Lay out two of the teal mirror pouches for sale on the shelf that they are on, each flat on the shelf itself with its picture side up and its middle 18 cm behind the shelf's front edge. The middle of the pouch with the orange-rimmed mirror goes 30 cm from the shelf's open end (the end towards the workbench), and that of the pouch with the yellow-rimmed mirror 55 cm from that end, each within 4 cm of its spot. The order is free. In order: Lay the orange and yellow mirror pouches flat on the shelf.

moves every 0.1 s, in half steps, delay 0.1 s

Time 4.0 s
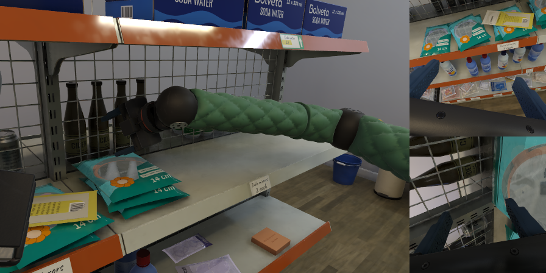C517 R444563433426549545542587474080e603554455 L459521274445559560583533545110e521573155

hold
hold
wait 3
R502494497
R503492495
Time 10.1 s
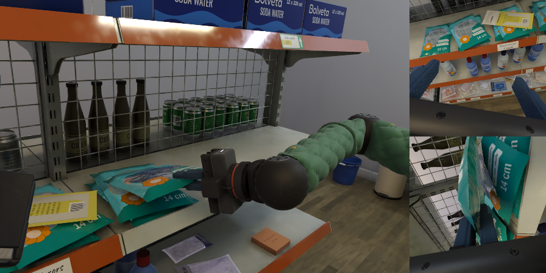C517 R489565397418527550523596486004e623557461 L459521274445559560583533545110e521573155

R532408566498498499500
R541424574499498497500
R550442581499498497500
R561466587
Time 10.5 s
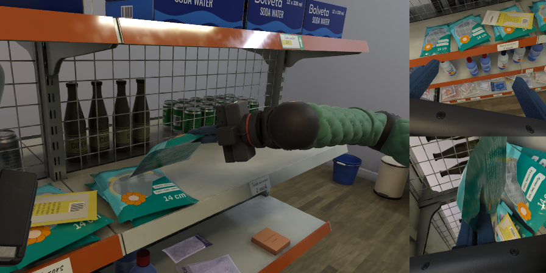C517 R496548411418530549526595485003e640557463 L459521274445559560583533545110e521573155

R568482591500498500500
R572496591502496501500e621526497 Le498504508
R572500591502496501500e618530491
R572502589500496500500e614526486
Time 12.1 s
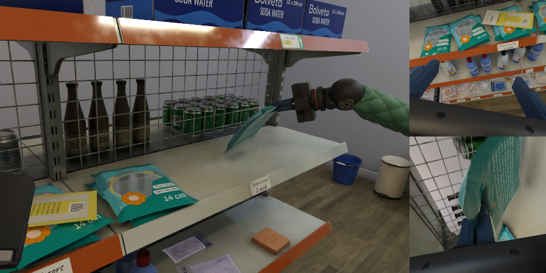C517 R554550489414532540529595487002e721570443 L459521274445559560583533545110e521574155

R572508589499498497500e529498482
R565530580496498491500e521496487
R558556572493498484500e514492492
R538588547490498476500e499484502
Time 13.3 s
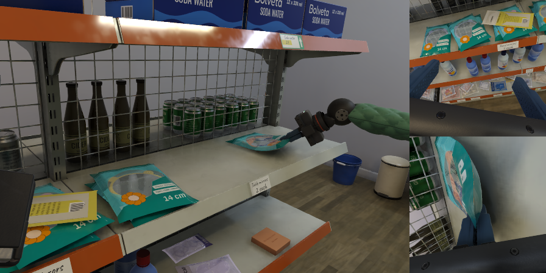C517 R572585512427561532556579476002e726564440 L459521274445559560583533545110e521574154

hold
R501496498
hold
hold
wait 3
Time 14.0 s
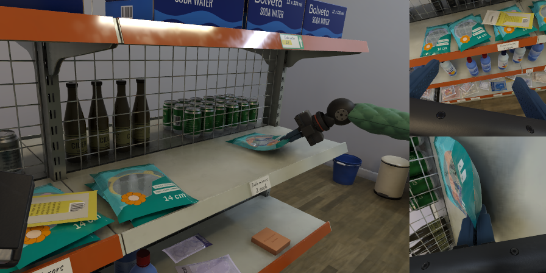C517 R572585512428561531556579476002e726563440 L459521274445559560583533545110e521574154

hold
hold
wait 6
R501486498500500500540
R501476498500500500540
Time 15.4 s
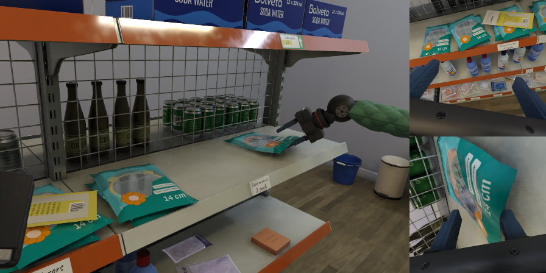C517 R572582512428562531557579476070e726563441 L459521274445559560583533545110e521574154

R503496499
hold
hold
hold
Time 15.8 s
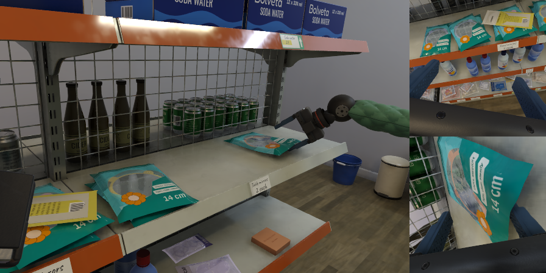C517 R572582512428562531557579476080e726563441 L459521274445559560583533545110e521574154

R511494488
R523490476502500501500
R532480460502500504500 L504496498
R527470444e527506481
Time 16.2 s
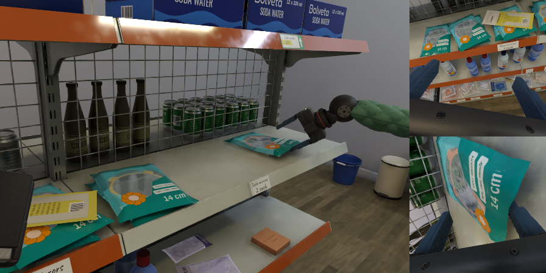C517 R575581509427561532556579476080e730563438 L459521274445559560583533545110e521574154

R493454434502500505500
R454444431502500505500
R427442429503500506500e454484533
R424452432e446490538
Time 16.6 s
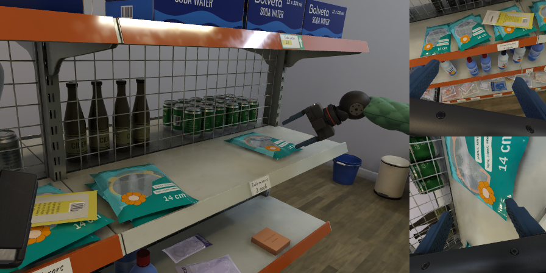C517 R570572496425558532553581477080e729561439 L459520274445559560583533545110e521574155

R420464430502502504500e437492542 L504498498
R417474428502502504500e431492546 L505494496
R416488429501502503500e421496547
R412494432501504503500
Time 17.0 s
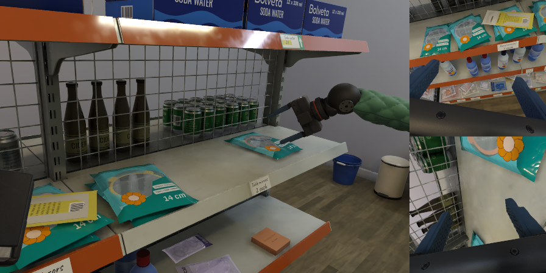C517 R553566482424556535551583478080e716560447 L459521274445559560583533545110e521574155

R409498433501504503500
R412498432501504503500
R410498431501504503500e395500544
R410498431e388502540
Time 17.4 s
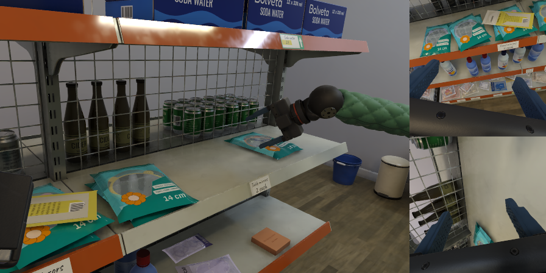C517 R534567468425555537549584476080e698559455 L459521274445559560583533545110e521574155

R410498431501502503500e381500536
R412500432501504503500
R410496431501504503500
R410498431502504501500 L504496498
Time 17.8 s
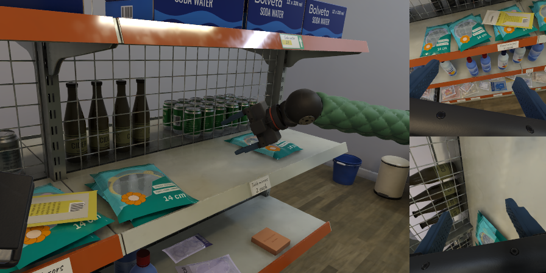C517 R515567454425553539547585475080e675559462 L459521274445559560583533545110e521574154

R414498433502504501500
R412498432501504503500
R412496432501504503500
R410498431502504501500
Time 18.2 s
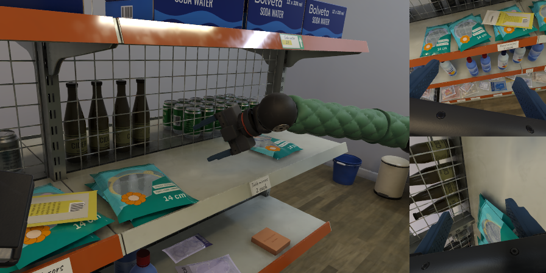C517 R496568441425552541546585475080e650558464 L459521274445559559583533545110e521573154

R412498432502504501500
R412498432501504503500
R410496431502504504500e369500479 Le497504510
R415496436e377498474
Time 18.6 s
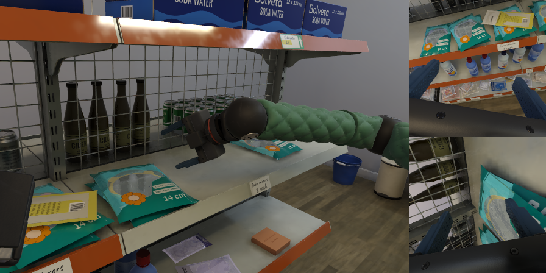C517 R476568427426551544544586474080e624559461 L459521274445559559583533545110e521573155

R434496446501504503500e399498475
R454498460
R476496477
hold
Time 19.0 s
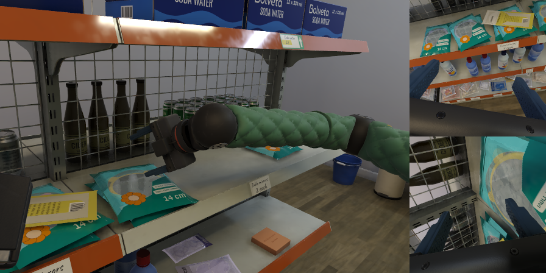C517 R463568417427550546543586473080e610558458 L459521274445559560583533545110e521573155

R503496499
hold
R501500498
R496520502
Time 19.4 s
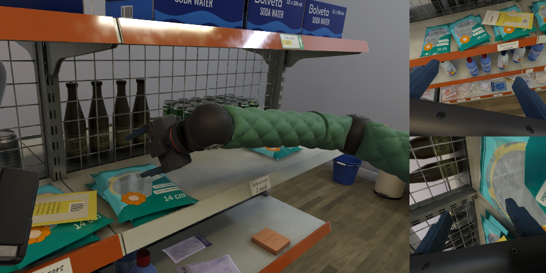C517 R463568417427550546542587473080e610559458 L459521274445559559583533545110e521574155

R495540504
R516534484
R542512457
R557498440 L505496496
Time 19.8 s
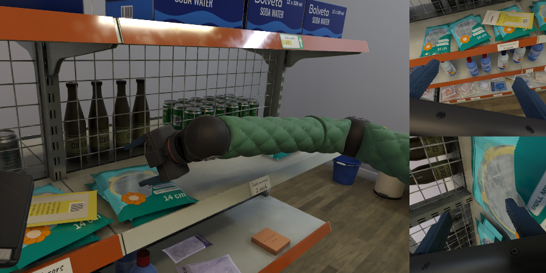C517 R464575416427550546542587473079e611560458 L459521275445559560583533545110e521573155

R559494437
R553480438502500504500
R551466442505500507500
R557470436509500512500
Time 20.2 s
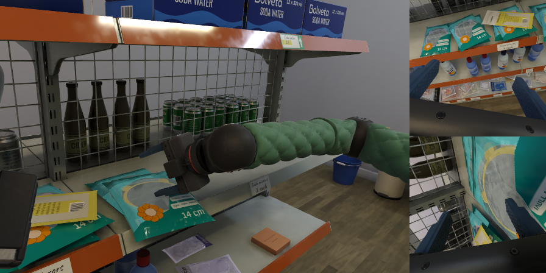C517 R475573404425548547540588475080e613560459 L459521274445559560583533545110e521574155

R565484426512500516500e489502499
R568494421512500519500e486504497
R570496420512500520500e479508493
R566510425511500518500e473512491
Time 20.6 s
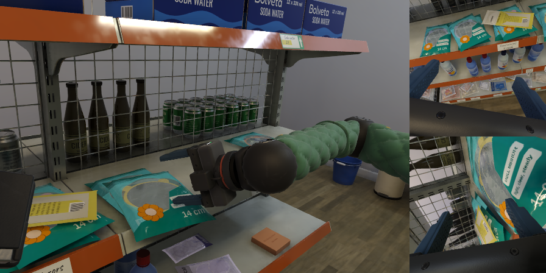C517 R488570389420534550530594482080e612561458 L459521274445559560583533545110e521574155

R556524433509500517500
R535552458506500510500
R517576482
R499580502
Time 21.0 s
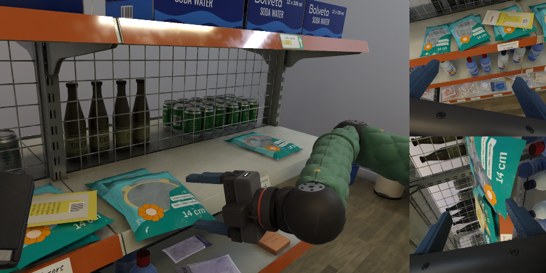C517 R498578378418524551520597487080e609565457 L459521274445559560583533545110e521574155

R488564514
R474532529 L504496498
R465506538
R458490545
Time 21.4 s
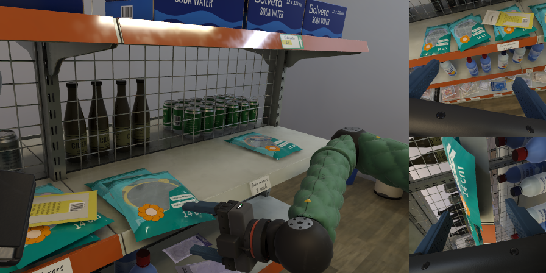C517 R494590382418524551521597487080e611568458 L459521274445559560583533545110e521574155

R462490543
R475492527
hold
hold
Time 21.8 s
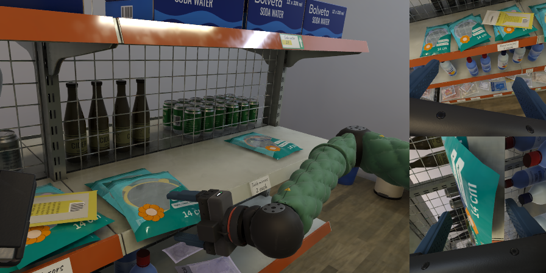C517 R487589390418524551521597487080e613567458 L459521274445559560583533545110e521574155

hold
hold
R504496498500500500460
R504494498500500500460
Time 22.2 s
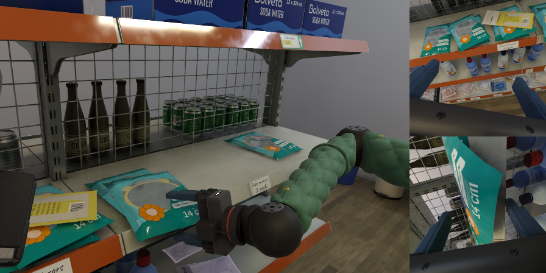C517 R487589390418524551521597487079e613567458 L459521274445559560583533545110e521574155

R501492498500500500460
R501492498502500501460
R502494497502500501471
hold
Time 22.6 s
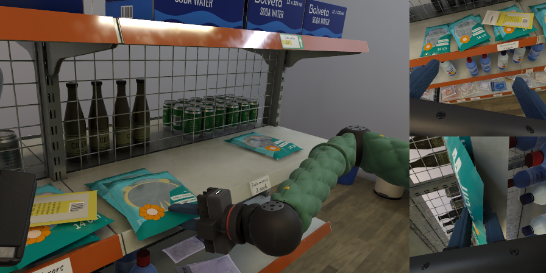C517 R487588390418524552520597488011e613567458 L459521274445559560583533545110e521574155

hold
R503498499500500500497
R503494499e490492497
R501474498498500499497e490490497
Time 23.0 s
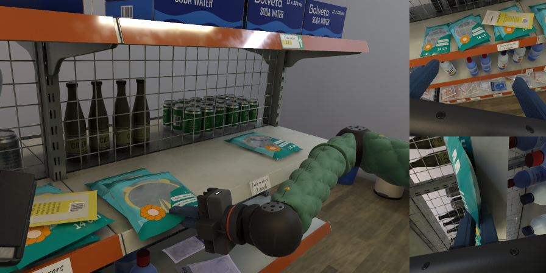C517 R487588390418524552520597488008e613566459 L459521274445559560583533545110e521574155

R503448499e496488500
R506420510499500497500e507482504
R511400525499498497500e522478506
R519396543498498496497e543476513
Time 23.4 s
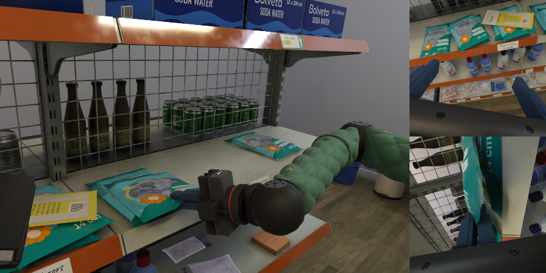C517 R488573392418526551522597487004e616562460 L459521274445559560583533545110e521574155

R528404557498496496500e562478512
R533410567499496497500e573482514
R536420571499496497500
R541436578498494499500
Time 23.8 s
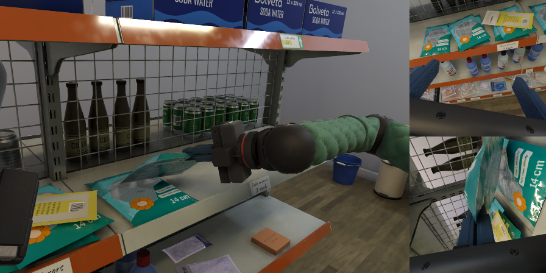C517 R494556406417529548525596486002e632558463 L459521274445559560583533545110e521574155

R547452588500494500505
R553474594500494500500
R555488598501494498500
R558496597501492498505
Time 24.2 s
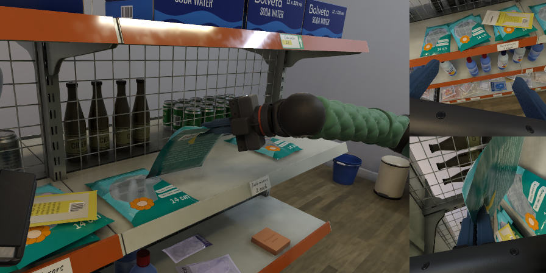C517 R504550425415530544527595486002e657558464 L459521274445559560583533545110e521574155

R555498593500492500500e604508490
R556498596498494499500e600510485
R556498596498494499500e592510483
R557502594501494498500e586506482
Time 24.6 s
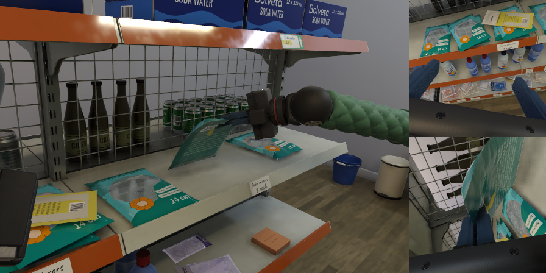C517 R515550446414532539529595487002e681560460 L459521274445559560583533545110e521574155

R557508594499492497500 L502498497
R551530584496494491500
R545558571494496483500
R530588545491498474500e515486494
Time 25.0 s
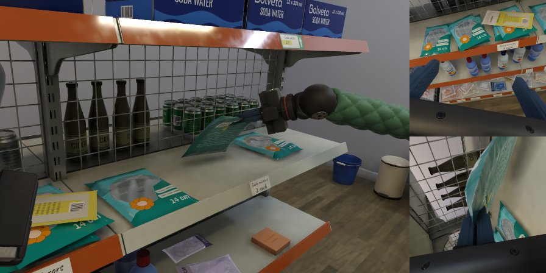C517 R525557464414538535535592486002e697559456 L459521274445558560583533545110e521574155

R518606524489498471500e497488501
R509604508489500471500e480486507
R508594502490500474500e474488509
R505564498493500480500e476494510
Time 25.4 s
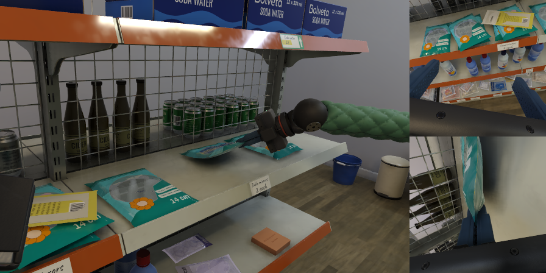C517 R528579467423557530553582480002e696556456 L459521274445559560583533545110e521574155

R506540497495500488500
R505518496
hold
hold
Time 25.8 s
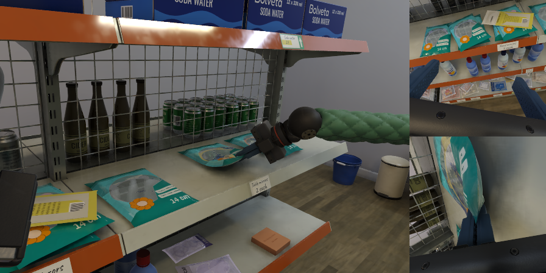C517 R528585467426561529557579478002e696556456 L459521274445559560583533545110e521574155

hold
hold
hold
hold
hold
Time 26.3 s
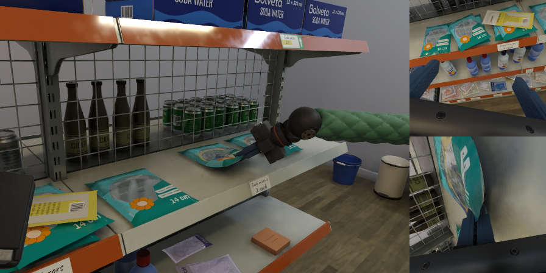C517 R528585467426561529557579478002e696556456 L459521274445559560583533545110e521574155

R501496498
hold
hold
hold
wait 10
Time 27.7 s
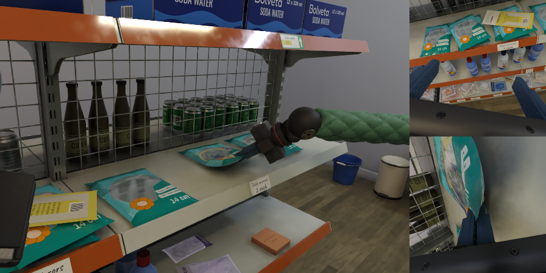C517 R528585467426561529557579478002e695556456 L459521274445559560583533545110e521574155

hold
hold
hold
hold
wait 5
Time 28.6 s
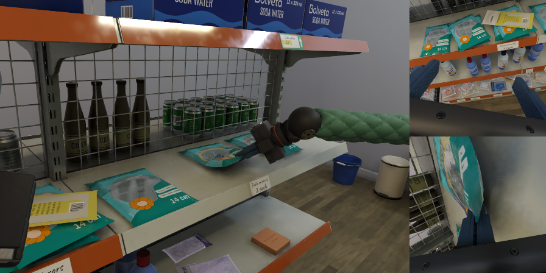C517 R528585467426561529557579478002e695556456 L459521274445559560583533545110e521574155

hold
hold
hold
hold
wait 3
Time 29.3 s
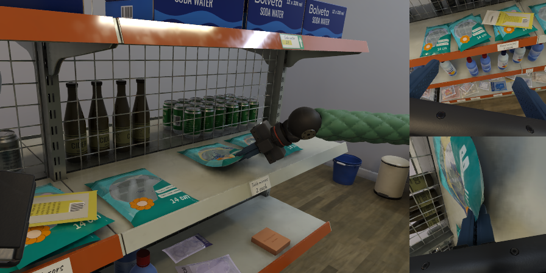C517 R528585467426561529557579478002e695556456 L459521274445559560583533545110e521574155

hold
hold
hold
hold
hold
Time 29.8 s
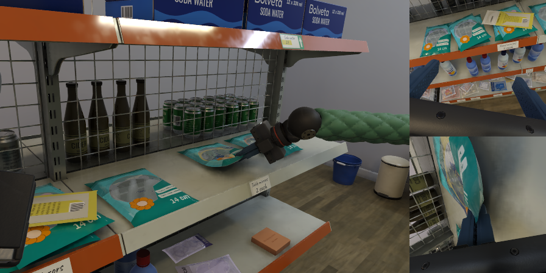C517 R528585467426561529557579478002e695556456 L459521274445559560583533545110e521574155

hold
hold
hold
R504484498500500500540
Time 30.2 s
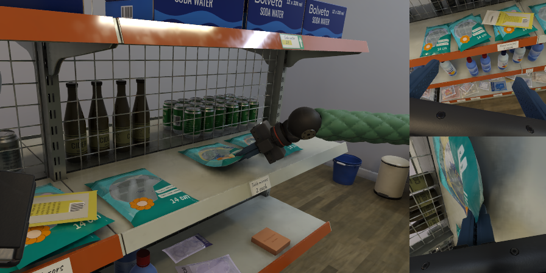C517 R528585467426561529557579478002e695556456 L459521274445559560583533545110e521574155

R504474498500500500540
R503478499500500500540
R501490498501500498540
R501496498501500498540
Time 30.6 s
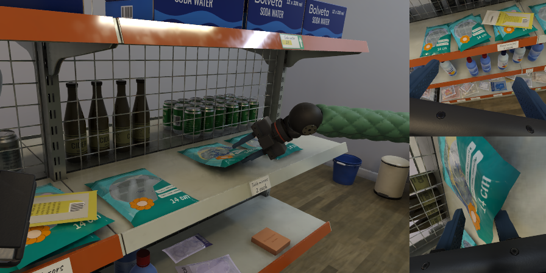C517 R528582467426561529557579478042e695555456 L459521274445559560583533545110e521574155

hold
hold
hold
hold
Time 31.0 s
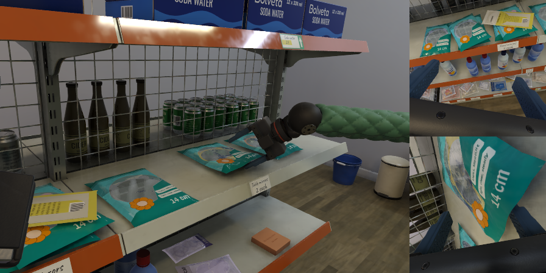C517 R528582467427562529558579478080e695555456 L459521274445559560583533545110e521574155

R516494495
R531492494499500502500
R549488491501500503500
R564486488501500503500e549502479
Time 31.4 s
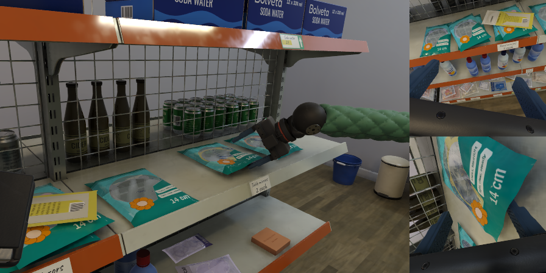C517 R533581467426561529557579478080e701555454 L459521274445559560583533545110e521574155

R581480491502500504500e568504469
R589476493502500505500e582502461
R596468497503500506500e588502453
R602466498503500506500e591504445
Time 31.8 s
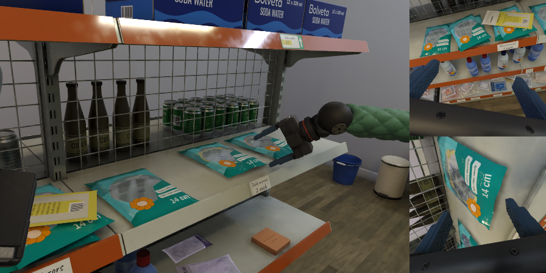C517 R551577465424558530554582479080e719555445 L459521274445559560583533545110e521574155

R606462500502500508500e595502437
R604464499502500508500e588500433
R604462499502500508500e589506428
R600464497503500506500e582512429
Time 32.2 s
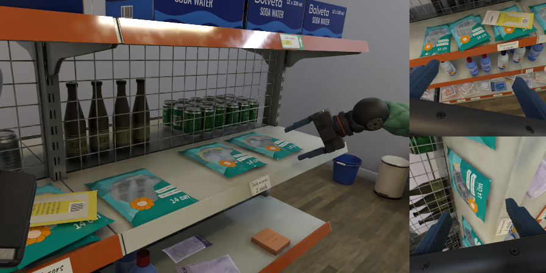C517 R572570465421553531549585481080e740557429 L459521274445559560583533545110e521574155

R583468499502500505500e561506440
R560480499502500504500e540502458
R532488500501500503500e518506480
hold
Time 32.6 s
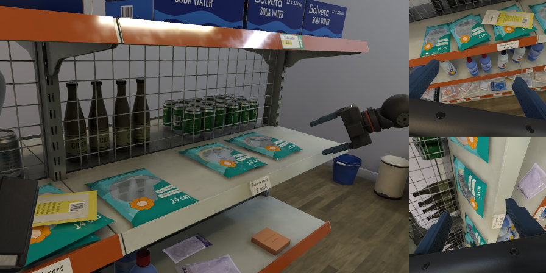C517 R585566466419550532546587482080e751558419 L459521274445559560583533545110e521574155

R503498499
hold
R504496498
hold
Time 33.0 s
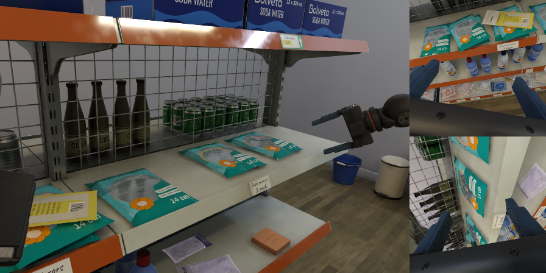C517 R585566466419550532546587482080e751558418 L459521274445559560583533545110e521574155

hold
hold
hold
hold
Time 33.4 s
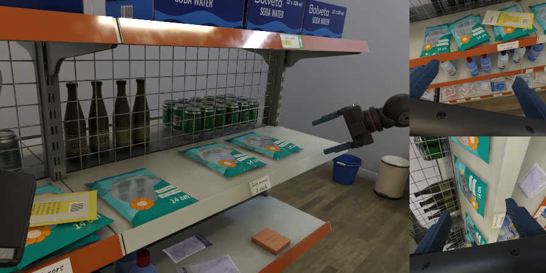C517 R585566466419550532546587482080e751558418 L459521274445559560583533545110e521574155

hold
hold
hold
hold
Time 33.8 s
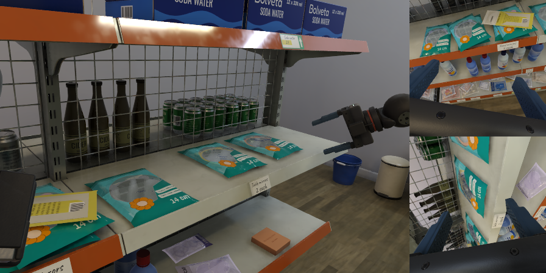C517 R585566466419550532546587482080e751558418 L459521274445559560583533545110e521574155

done
